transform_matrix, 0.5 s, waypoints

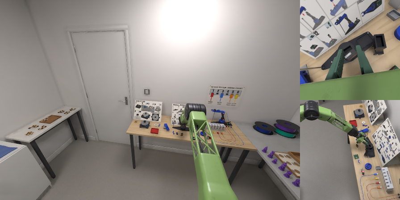R 1228 -33 92, 67 -26 -69, -35 -94 1, 34. Base. Camera 30 212 970, 89 16 -42, 18 -98 0
matrix: 0.652 -0.353 0.671 1.228 -0.240 -0.935 -0.260 -0.033 0.719 0.008 -0.695 0.092; gripper: 0.034
base: 0.000 0.000 0.000

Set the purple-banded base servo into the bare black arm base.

matrix: 0.623 -0.441 0.646 1.264 -0.303 -0.898 -0.320 -0.029 0.721 0.004 -0.692 0.079; gripper: 0.000
